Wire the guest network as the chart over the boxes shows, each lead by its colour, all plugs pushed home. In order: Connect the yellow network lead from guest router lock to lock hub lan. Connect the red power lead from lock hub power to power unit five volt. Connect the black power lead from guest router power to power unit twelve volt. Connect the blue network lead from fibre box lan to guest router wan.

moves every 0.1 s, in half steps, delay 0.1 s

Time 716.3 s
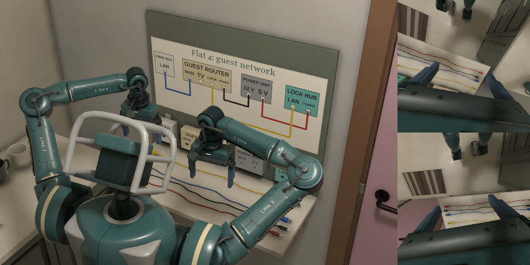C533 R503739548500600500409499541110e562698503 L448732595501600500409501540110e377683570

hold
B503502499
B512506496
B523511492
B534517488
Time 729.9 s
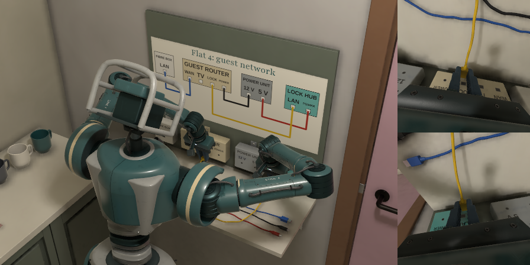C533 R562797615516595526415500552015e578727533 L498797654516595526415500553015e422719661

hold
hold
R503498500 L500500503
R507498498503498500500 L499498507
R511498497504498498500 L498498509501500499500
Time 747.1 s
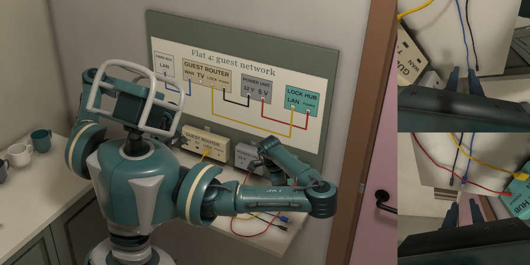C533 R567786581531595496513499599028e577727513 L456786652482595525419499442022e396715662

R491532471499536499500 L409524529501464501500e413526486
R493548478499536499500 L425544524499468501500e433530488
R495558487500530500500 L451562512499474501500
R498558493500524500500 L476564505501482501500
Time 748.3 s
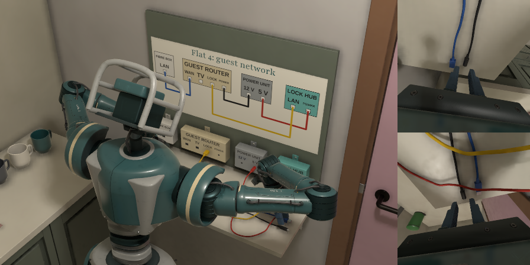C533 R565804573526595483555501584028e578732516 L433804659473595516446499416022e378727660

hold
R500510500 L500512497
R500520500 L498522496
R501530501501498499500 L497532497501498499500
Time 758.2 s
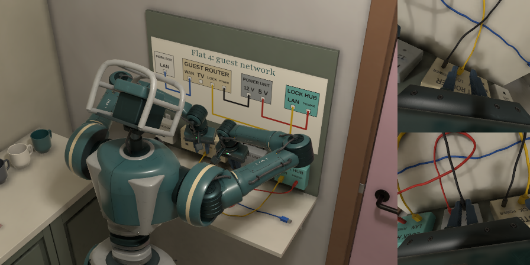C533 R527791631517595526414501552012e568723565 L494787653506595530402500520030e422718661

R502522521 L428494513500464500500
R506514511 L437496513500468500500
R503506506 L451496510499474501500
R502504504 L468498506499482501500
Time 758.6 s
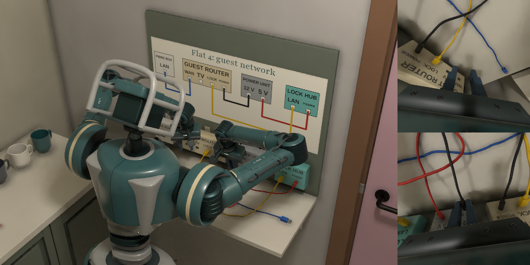C533 R526796637516595527414500552012e566726569 L478786656498595531400501491030e409717662

L480500504501490501500
L490500502
L497500500500498500500
hold
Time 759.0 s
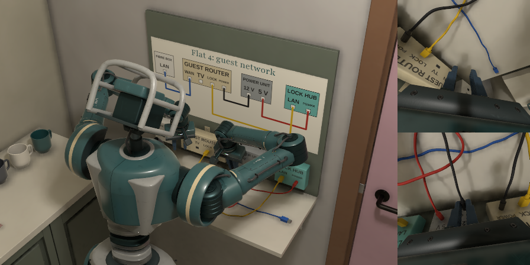C533 R526797637516595527414500552012e566726569 L474786657495595531401500485030e407716663

hold
R503500500
R508500500
R511500499499500501500
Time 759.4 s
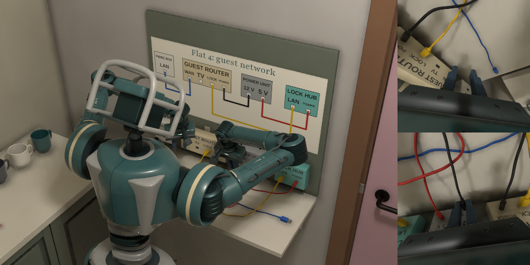C533 R527796637516595527414500552012e566726569 L474786657495595531401500484030e407716663

R511502499
R511502499
R511502499
R510500501
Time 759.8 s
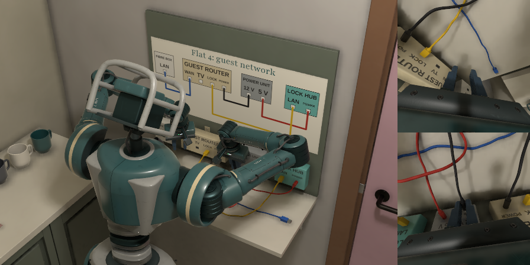C533 R530797637516595526414500552012e567727567 L474786657495595531401500484030e407716663

R509500505
R506500508
R505500507
R505500507
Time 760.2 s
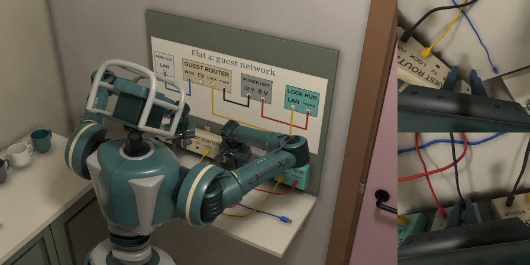C533 R531797638516595526414500552012e567727567 L474786657495595531401500484030e407716663

R505500510
R505500510
R508502510
R508502512
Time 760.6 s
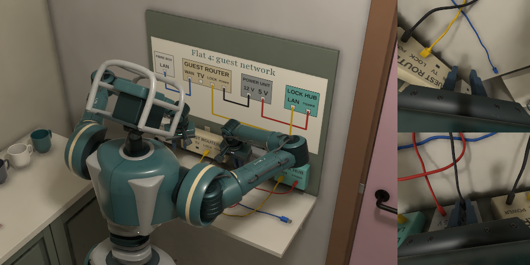C533 R532797639516595526414500552012e567727568 L474786657495595531401500484030e407716663

R509502514
R511502515
R512502519
R512502519
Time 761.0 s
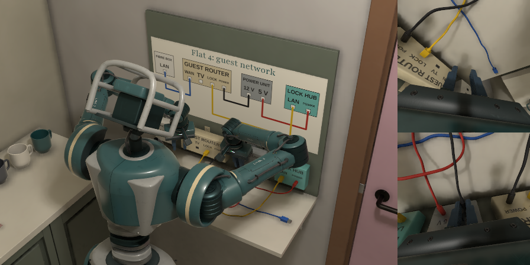C533 R532797641515596525414500552011e566727569 L474786656496595531401500484030e407716663

R509502514
hold
R506502508
R504502504
R501502501
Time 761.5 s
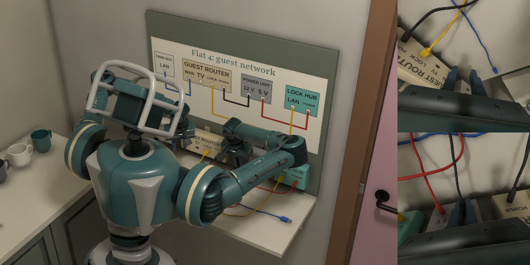C533 R532797641515596525414500552012e566727569 L474786657495595531401500484030e407716663

R500502497
hold
hold
R500502497500500500510
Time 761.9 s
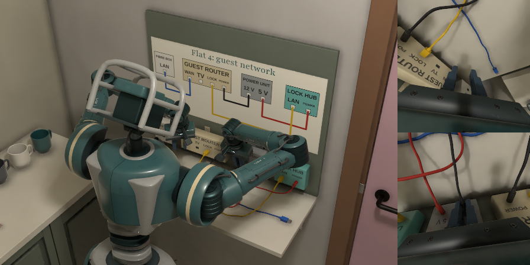C533 R532797641516595527414500552012e567727568 L474786657495595530401500484030e407716663

hold
hold
hold
hold
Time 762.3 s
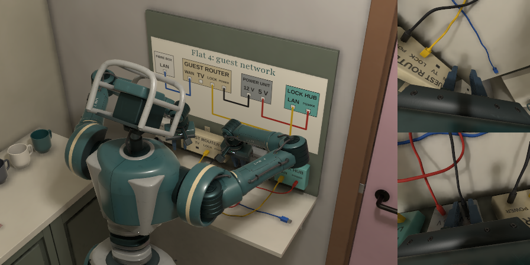C533 R532797640516595527414500552022e567727568 L474786657495595531401500484030e407716663

R497488494500504500500 L493500502500496500500e497490497
R492472488500512500500 L482500505500492500500e489492498
R493462475500522500500e500470492 L468498509500486500500
R498460463500530500509 L458498513500478500500
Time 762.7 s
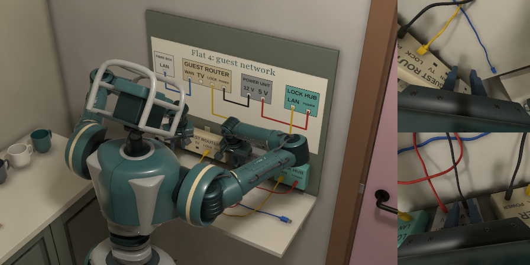C533 R531793638517595526418500557022e567726568 L472786657494595530402500480030e406715662

R510468453499534501500 L451500515500474500500
R523480445499536501500 L448500515499474501500
R530490443499536499500 L448500515499472501500
R531492442499536499500 L448500515501472501500
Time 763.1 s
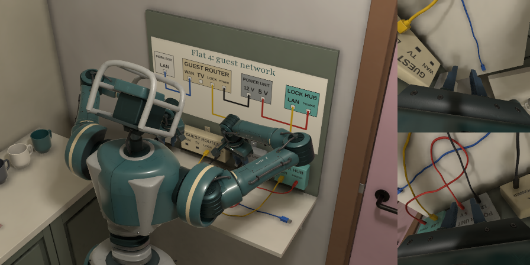C533 R535787626524595519438500578031e570720560 L459786661487595528409500459030e395716662

R533494443500538500500 L448500515501474501500
R534494445500538500500 L450500514500474500500
R537496447499536499500 L448500515500472500500
R540498450499536499500 L448500515500472500500e460502491
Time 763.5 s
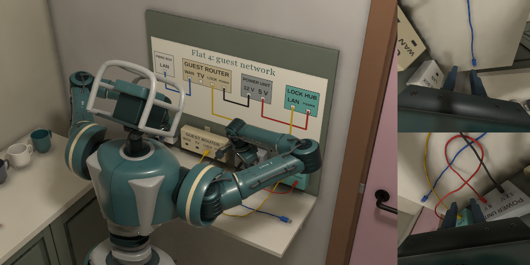C533 R543786614528595512462500593031e573720551 L448786664482595525419500441030e385718661

R543500450500536500500 L451502515500474500500e461500489
R544500451500536500500 L453508514501474501500
R544500451497536500500 L457524512500472503500
R543500453497536500500 L464544510499474501500
